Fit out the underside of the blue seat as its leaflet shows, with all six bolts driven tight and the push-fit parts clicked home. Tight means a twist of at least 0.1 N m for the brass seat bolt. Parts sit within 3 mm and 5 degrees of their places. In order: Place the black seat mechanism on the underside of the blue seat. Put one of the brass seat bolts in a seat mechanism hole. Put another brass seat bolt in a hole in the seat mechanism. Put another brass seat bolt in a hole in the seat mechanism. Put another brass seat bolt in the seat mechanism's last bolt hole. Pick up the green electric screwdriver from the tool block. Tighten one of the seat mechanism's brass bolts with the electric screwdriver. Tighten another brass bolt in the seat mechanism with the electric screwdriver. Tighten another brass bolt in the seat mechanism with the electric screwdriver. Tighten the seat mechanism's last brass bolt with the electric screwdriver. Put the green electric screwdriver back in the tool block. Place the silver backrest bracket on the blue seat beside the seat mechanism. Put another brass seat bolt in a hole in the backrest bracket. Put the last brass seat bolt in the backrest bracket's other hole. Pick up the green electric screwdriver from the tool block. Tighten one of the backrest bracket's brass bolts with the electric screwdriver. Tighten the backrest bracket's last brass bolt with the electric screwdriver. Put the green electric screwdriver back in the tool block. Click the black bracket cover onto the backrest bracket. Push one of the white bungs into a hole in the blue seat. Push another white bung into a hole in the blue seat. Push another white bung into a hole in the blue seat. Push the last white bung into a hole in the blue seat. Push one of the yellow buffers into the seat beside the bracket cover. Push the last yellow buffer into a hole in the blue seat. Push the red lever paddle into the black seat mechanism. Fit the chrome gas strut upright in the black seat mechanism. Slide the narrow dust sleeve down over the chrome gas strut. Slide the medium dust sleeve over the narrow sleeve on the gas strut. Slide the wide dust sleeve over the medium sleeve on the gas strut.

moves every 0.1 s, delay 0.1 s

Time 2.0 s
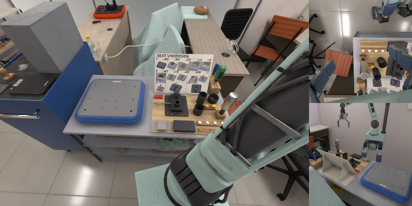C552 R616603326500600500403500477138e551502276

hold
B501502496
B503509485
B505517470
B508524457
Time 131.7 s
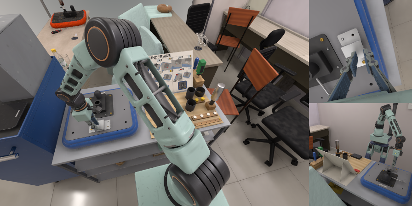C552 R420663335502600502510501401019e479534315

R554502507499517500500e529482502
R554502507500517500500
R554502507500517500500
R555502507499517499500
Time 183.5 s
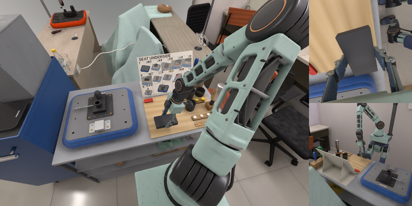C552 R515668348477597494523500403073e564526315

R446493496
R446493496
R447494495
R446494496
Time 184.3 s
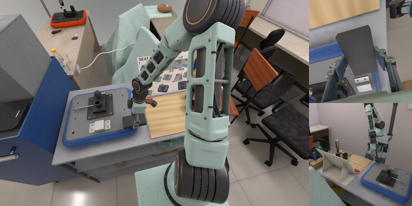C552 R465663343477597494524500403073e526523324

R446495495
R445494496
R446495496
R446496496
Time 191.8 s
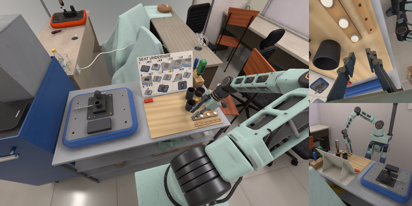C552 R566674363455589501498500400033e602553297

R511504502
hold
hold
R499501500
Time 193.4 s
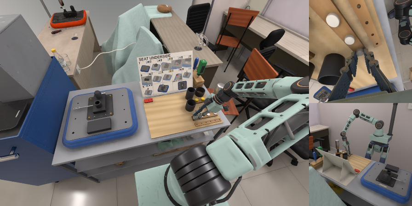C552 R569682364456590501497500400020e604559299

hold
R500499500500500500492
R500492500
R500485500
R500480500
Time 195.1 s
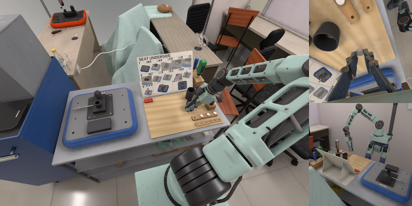C552 R547661366457590504491500400019e591538300

R447489506500503501500
R445490506500504501500
R445490505500504500500
R446491505500504500500
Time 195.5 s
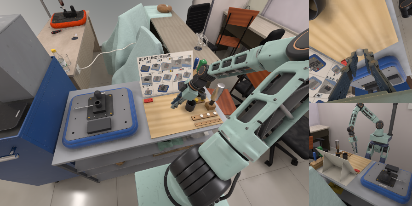C552 R524656368457590506485500401019e579531307

R446492506500504501500
R446493506500504501500
R445493506501503501500
R444493506501503500500
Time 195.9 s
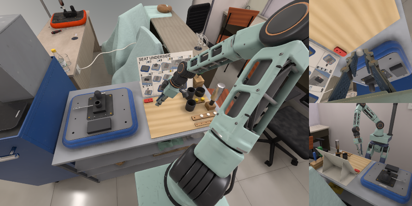C552 R500653371457590508479499402019e565527315

R445493506500504500500
R445494506500504500500
R446494506501504500500
R444494506501504501500
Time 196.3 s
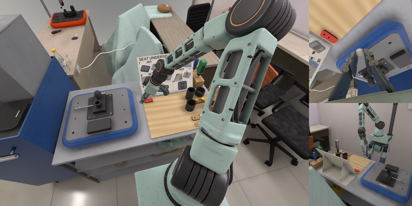C552 R479650373458590510475499403019e551524320

R445495505500504501500
R445495506500504500500
R444495506501504500500
R445496505501504500500
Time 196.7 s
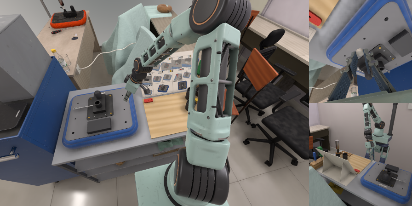C552 R452648376459590513468499405019e526524324

R445496505500504500500
R445497506500504500500
R445498506501504500500
R444499506501504500500
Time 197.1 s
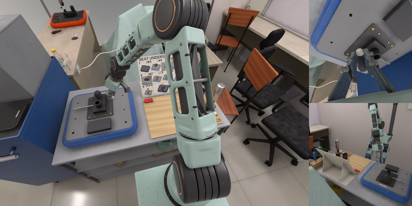C552 R428647378460590515463499407019e506527324

R444500506501504501500
R444502506501504501500
R446503506501503500500
R446505505501504500500
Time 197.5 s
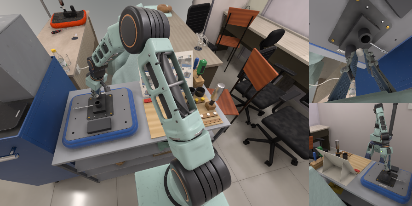C552 R404647380461590517458499409019e488537324

R445508506501504501500
R445512506501504501500
R449516506501504501500
R455523505501504501500
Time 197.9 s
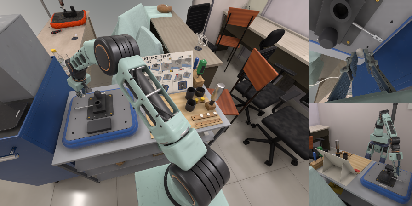C552 R381651383462590520453499412019e470554322

R463529505501503501500
R478529504501502501500
R490525503501502501500
R498514503
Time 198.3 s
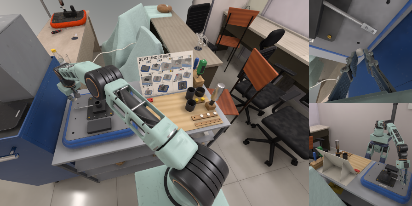C552 R367662384463590522449500414019e461572320

hold
hold
hold
R501507500
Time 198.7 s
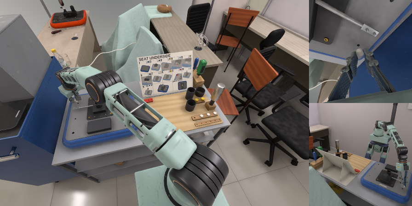C552 R367665384462590522449500414019e461573320

R501514500500500499500
R501515501
R500511500
R500510500
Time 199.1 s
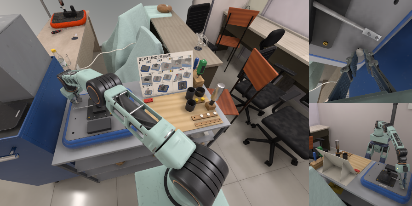C552 R367669385463590522449500414019e460577321

R500513500
R500516500
R500518500
R500517500
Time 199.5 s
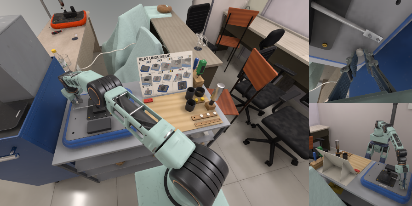C552 R366671385462590523449500414019e459578321

hold
hold
R500507500
R500500500
R500499500
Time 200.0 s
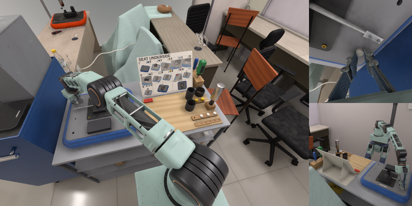C552 R367671385463590523449500414019e460578321

hold
hold
R500498500
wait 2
R500498500500500500513
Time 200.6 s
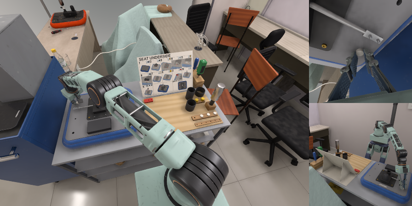C552 R367671384463590522449500414019e460578320

hold
hold
hold
hold
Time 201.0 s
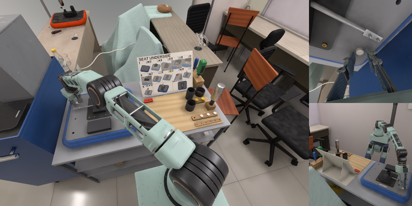C552 R367670385463590522449500414033e460577320

hold
R501492500
R501478500
R506464499
R517459498
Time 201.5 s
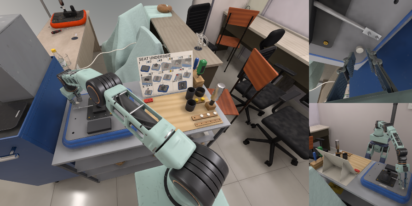C552 R367664384463590523449500414033e461570320

R531462498
R543470497
R550480495
R553487495
